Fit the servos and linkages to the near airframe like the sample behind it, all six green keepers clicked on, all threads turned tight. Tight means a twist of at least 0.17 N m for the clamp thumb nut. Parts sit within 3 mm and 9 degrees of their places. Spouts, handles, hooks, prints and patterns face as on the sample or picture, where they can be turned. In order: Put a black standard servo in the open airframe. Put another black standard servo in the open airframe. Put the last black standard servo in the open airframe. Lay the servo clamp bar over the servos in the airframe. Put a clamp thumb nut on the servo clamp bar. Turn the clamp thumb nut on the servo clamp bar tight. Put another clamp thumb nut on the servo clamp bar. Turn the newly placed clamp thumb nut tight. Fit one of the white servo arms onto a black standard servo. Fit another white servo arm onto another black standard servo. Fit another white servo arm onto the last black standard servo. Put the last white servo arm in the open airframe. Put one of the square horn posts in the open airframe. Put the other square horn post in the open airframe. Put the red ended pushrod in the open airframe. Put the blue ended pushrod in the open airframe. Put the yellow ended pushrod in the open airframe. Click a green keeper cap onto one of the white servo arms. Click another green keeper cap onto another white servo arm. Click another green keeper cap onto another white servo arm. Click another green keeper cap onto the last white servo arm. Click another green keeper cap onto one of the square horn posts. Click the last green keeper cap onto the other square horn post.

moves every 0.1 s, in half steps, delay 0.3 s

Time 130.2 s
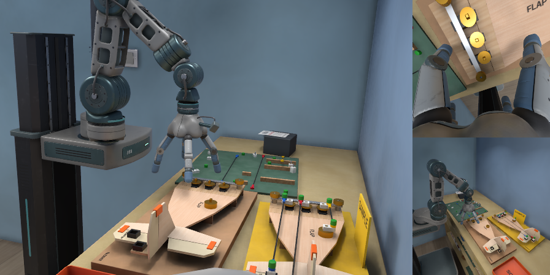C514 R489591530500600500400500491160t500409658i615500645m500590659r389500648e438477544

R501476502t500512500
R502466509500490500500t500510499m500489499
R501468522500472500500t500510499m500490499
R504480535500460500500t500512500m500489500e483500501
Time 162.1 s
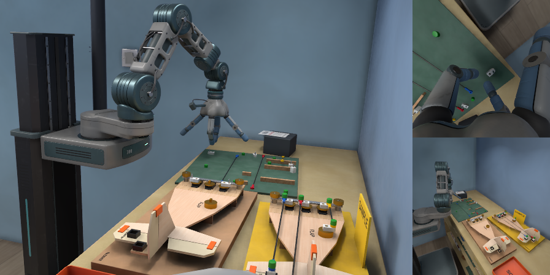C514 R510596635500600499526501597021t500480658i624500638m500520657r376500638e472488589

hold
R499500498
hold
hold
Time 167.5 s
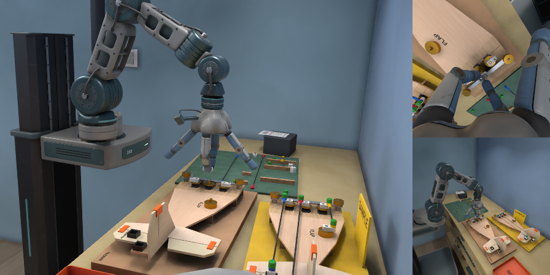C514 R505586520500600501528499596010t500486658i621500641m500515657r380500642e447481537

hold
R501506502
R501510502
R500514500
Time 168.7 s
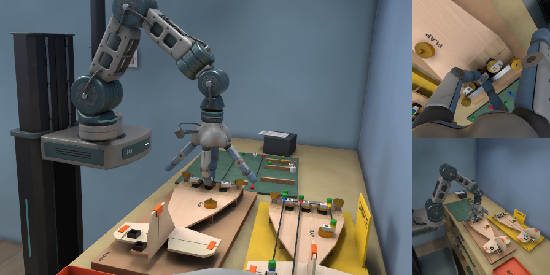C514 R506594519500600500528500596010t500486658i621500641m500515657r380500642e452484536

Rt500501500m500501500
Rt500498500m500502500
Rt500496500m500504500
Rm500503500
Rt500498500
Rm500503501
Rm500503501
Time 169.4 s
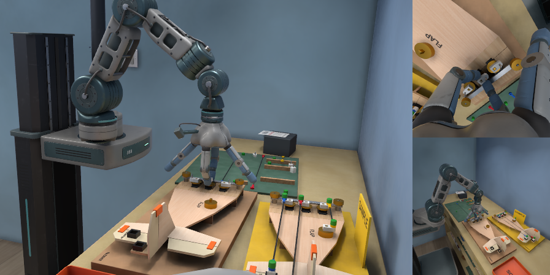C514 R506594519500600500528500596013t500484658i621500641m500517657r380500642e452484536

R500494500m500504501
R500486500
R503480500t500499500
R503480500i501500499m500499500r498500498
R503484500i502500498r497500497
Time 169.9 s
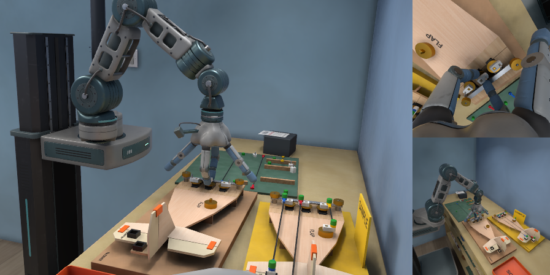C514 R506593519500600500528500596018t500482658i621500641m500519657r380500642e452484536

hold
Ri502500498r498500498
hold
Rt500506500m500495500r499500499
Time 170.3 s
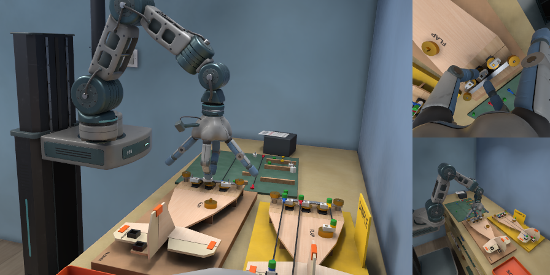C514 R506590519500600500528500596019t500481658i622500640m500520658r378500640e450483536

Ri501500499
Rt500506500m500495500
Rt500506500m500495500
Rt500506500m500495500
Rt500506500m500495500
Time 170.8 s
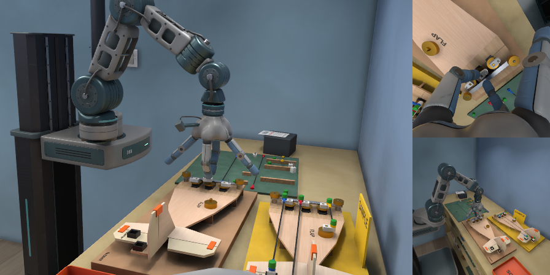C514 R506590519500600500528500596012t500485658i623500639m500516658r376500639e450482536

Rm500495500
Rt500502499m500498499
R500502500t500505497i499500501m500493496r501500501
R500508500t500508496i496500504m500489494r504500503
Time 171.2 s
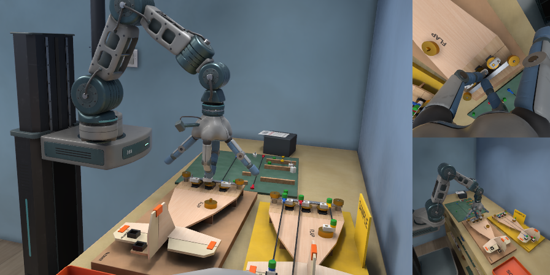C514 R506590519500600500528500596000t500492658i624500638m500511658r376500638e450483536

R500512500t500504498i493500506m500494497r507500506
R500512500
R500514500t500505498m500493497r507500505
R501518502500500500500t500506497i496500503m500492496r506500504
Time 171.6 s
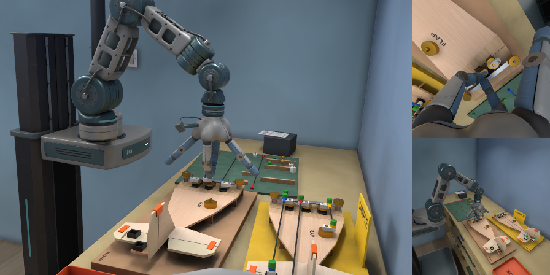C514 R506590519500600500528500596000t500494657i623500639m500509657r377500639e450483536

R500520503i495500503r505500504
R500522503i495500503r505500503
R500528503i495500503
R500532503i496500503
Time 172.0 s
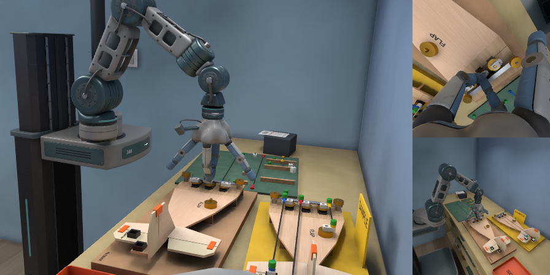C514 R506592519500600500528500596000t500494657i617500644m500507656r386500646e451483536

R500534503
R500534503
hold
hold
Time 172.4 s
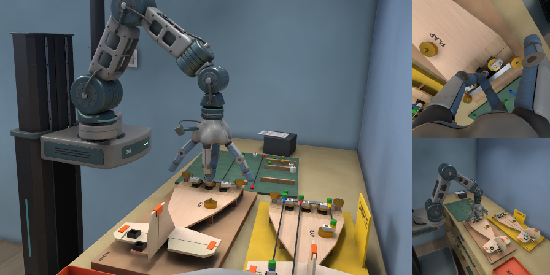C514 R506592519501600499528500596000t500494657i611500648m500508656r391500649e452483536

hold
hold
R500524503
R500514503
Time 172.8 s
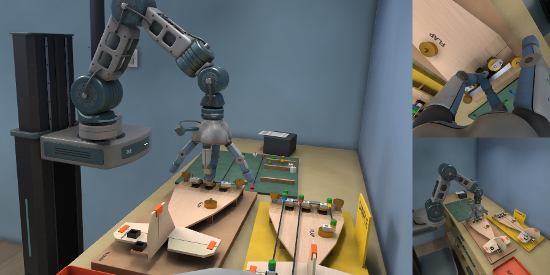C514 R506592519501600499528500596000t500495657i609500650m500509657r391500649e452483536

R500506503
R498500501
R498494501
R499490498
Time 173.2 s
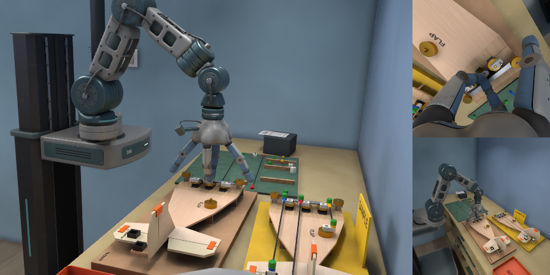C514 R506592519500600499528500596000t500494657i609500650m500508656r391500649e451483536

R499490498m500493497r500500501
R500494500t500505497i498500501m500491495r502500502
R500498500t500506496i496500502m500490494r505500503
Rt500508496i494500503m500488493
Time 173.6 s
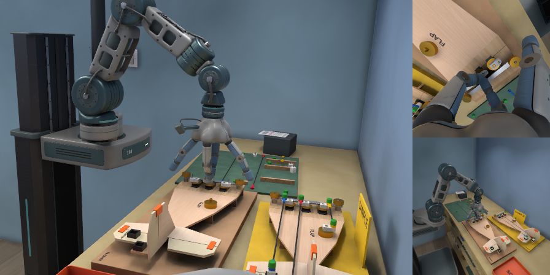C514 R506591519500600500528500596000t500496657i609500650m500507657r391500649e451483536

Ri493500504r505500503
R500500500i493500504r506500503
Rt500506497i493500504m500491495r508500504
Rt500502498i499500501m500496497r503500501
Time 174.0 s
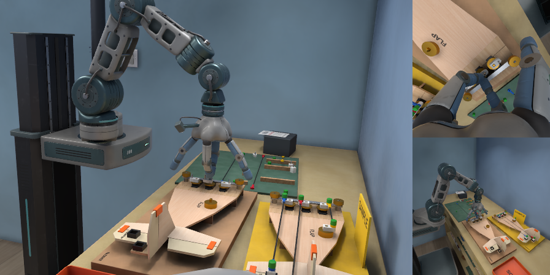C514 R506590519500600500528500596000t500494657i606500651m500508657r394500652e450482536

R499502498i505500497r496500498
R499506498t500502498i509500495m500496497r491500495
R499510498i509500495m500496498r491500495
R500512500t500502499i507500496r493500496
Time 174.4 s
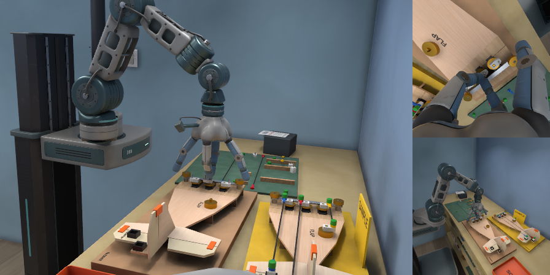C514 R506590519500600500528500596000t500494657i599500655m500509657r401500655e450482536

R500512500
R499516498i503500498r497500498
R499518498t500505497m500492496
R499520498t500506497i498500501m500490495r502500501
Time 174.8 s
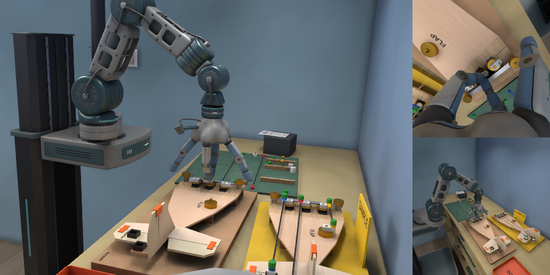C514 R506591519500600500528500596000t500494657i608500650m500509657r392500650e451483536

R499522498t500507496i495500503m500489494r506500504
R499524498t500508496i494500504m500488494r507500504
R499528498i493500504r507500504
R499530498i494500503r507500503
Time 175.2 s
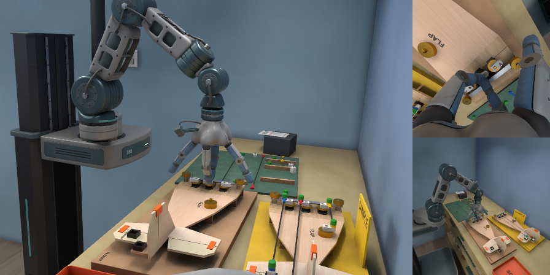C514 R506593519501600500528500596000t500494656i610500649m500509657r390500649e452483536

hold
Rt500508497i496500502m500487494r504500502
hold
R499526498i497500501
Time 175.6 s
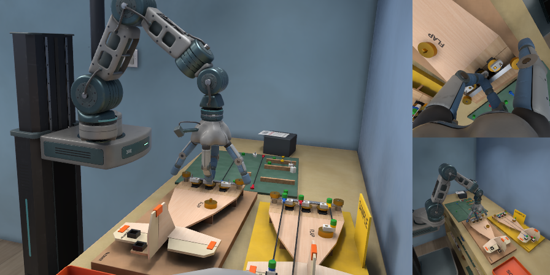C514 R506593519501600500528500596000t500495656i603500653m500509656r398500653e452483536

R500510500t500503498i505500497m500491496r494500497
R500490500t500496500i515500491m500499499r486500492
R500468503t500485501i520500487m500510501r480500488
R504450512500504500500t500486501i518500487m500511501e473490508
R516456541500514500500i513500490m500510501r487500490
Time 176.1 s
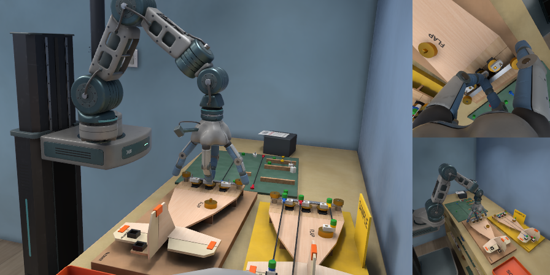C514 R506593519501600500528500596000t500495657i599500655m500509657r401500655e451483536

R525472569500522500500t500496500i508500494r492500493
R535492592500526500500i503500498
R537504600500528500500i502500499
R538510602500530500500
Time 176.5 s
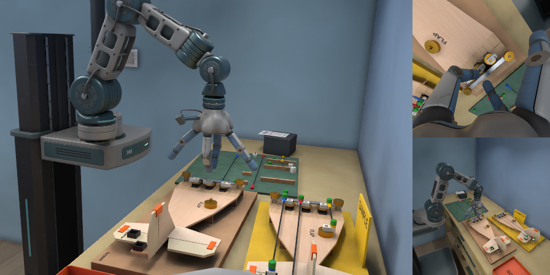C514 R507584522500600500533500595018t500481658i620500641m500518658r381500643e448482538

R539512604500530500500
R539512604501530502500
R538512605503530500500
R538512602502530499500
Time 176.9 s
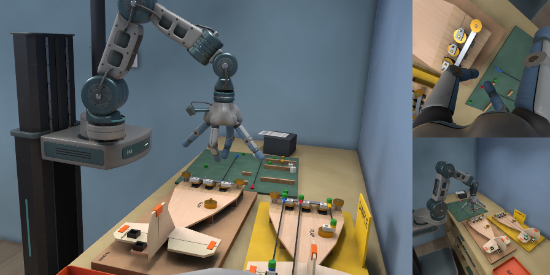C514 R515584543500600499552500586021t500480658i624500638m500520658r376500638e454481546

R538512602500530500500
R538512602500530500500
R539512604502530499500
R538512605502530499500e546522553
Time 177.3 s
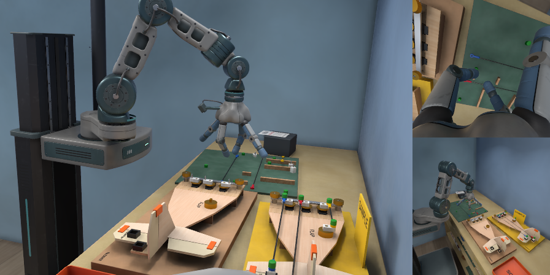C514 R524587566500600500570500572021t500480658i624500638m500520658r376500638e464482555

R538512602500532500500e547528555
R538512602500530500500e546524560
R538512602502530499500
R539514604500530497500
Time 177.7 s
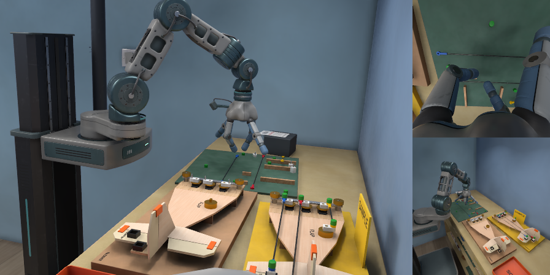C514 R532589588500600500584500554021t500480658i624500638m500520658r376500638e475486567

R538512602500530497500
R538512602502530499500
R537514600502530499500
R534518593502528499500
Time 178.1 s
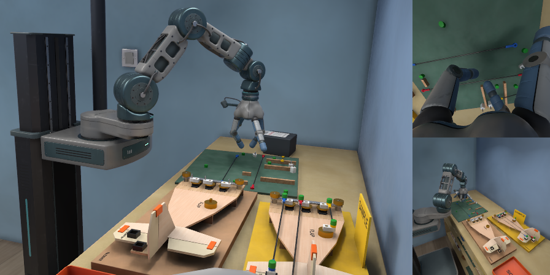C514 R541592610500600499594501533021t500480658i624500638m500520658r376500638e486492581

R529522581502524499500
R520530553500516500500
R511536527500508497500
R503524508500504497500
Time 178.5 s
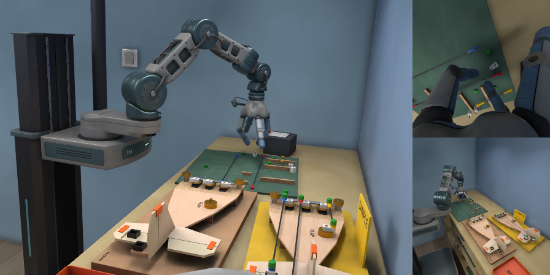C514 R549595632500600500599500511021t500480658i624500638m500520658r376500638e495499596

hold
hold
hold
R500500500
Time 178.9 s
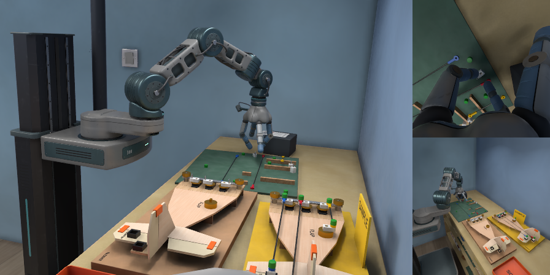C514 R552601640500600499600500502021t500480658i624500638m500520658r376500638e499504603

R500506500
R500518497
R500528497
R499530498
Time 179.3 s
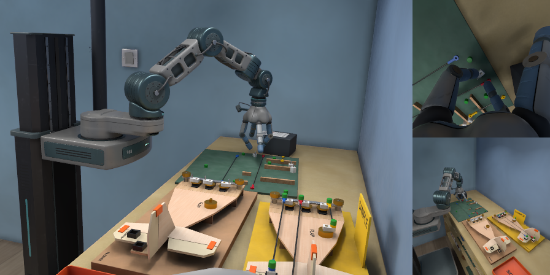C514 R552602640500600500600500502021t500480658i624500638m500520658r376500638e499504603

R500522500
R499510498500502500500
hold
hold
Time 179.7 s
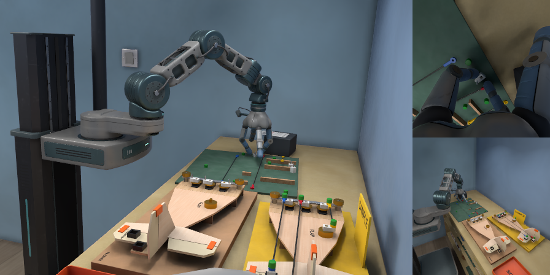C514 R552607639500600500600500502021t500480658i624500638m500520658r376500638e500506604

Rt500505500m500495500
hold
Rt500505500m500494500
Rt500505500m500494500
Rt500505500m500494500
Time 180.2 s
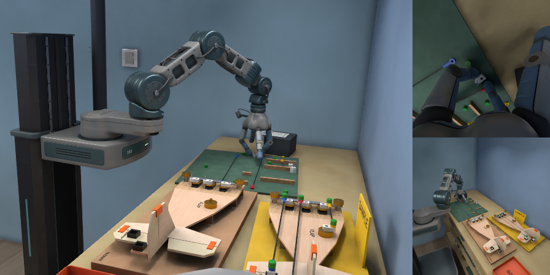C514 R552608639500600500600500502020t500480658i624500638m500520658r376500638e500507604

Rt500501499m500497498
Rt500501498i498500501m500496497r501500501
Ri498500502r502500502
Ri497500503
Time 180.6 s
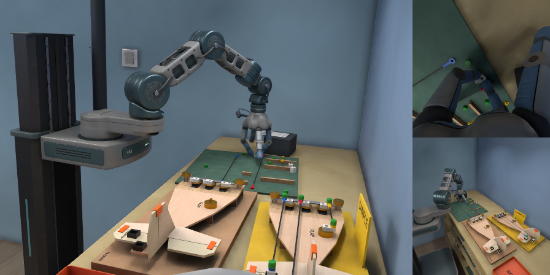C514 R552607639500600500600500501010t500486658i624500638m500515659r376500638e500506604

Ri496500504m500497499r502500502
hold
Rt500502500i499500500
hold
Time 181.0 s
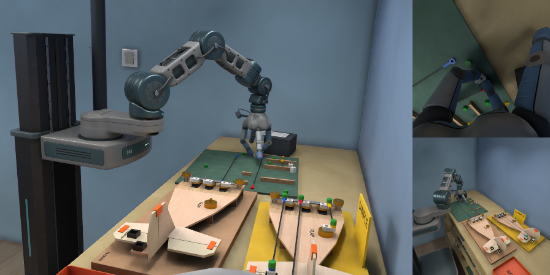C514 R552608639500600500600500502010t500485657i623500640m500515657r378500640e500507604

R500488500
R500466497500498500500e490490487
R494452479500494500500
R486450453500486500500
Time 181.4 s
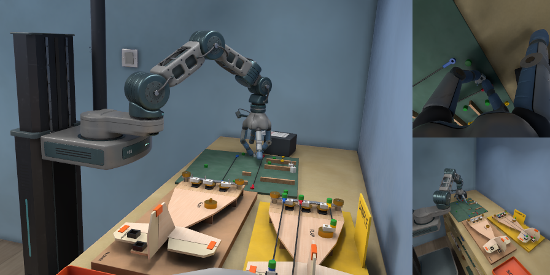C514 R552608639500600500600500502010t500485658i620500642m500515658r379500641e500507604

R478458426501480502500
R474470407501478502500
R471480396500476500500
R470486395500476500500
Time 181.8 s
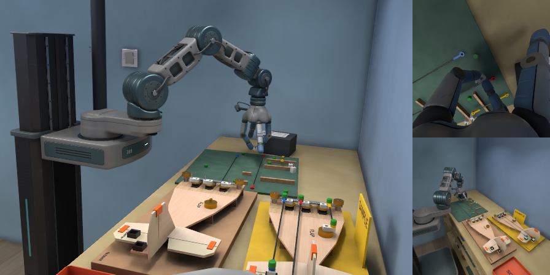C514 R550599634500600500600500507010t500485658i620500641m500515658r379500641e497502598

R470486395498476501500
R471486394498476501500
R470486395498476501500
R470488395500476503500
